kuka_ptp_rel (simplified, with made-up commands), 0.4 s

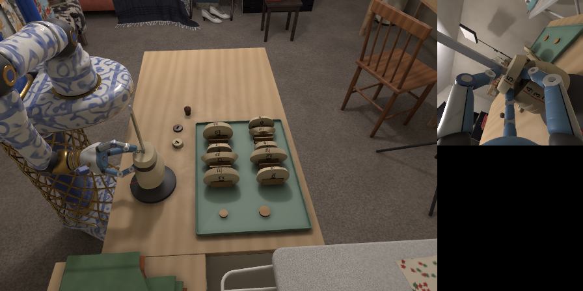R joints 90 67 -6 125 85 97 -12, 275 -293 156, 100 0 4, 4 0 -100, 40, tips 0 -27 147, 22 14 146, -27 15 147. Torso joints 589. Base. Camera 475 -846 803, 5 66 -75, 100 -8 0

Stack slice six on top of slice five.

PTP_REL {A1 4.43, A2 -0.61, A3 -1.11, A4 -0.63, A5 -6.14, A6 -0.29, A7 -0.85}
GRIP(38.4)
SET_middle({middle_x 4.1, middle_y -1.0, middle_z -0.8})
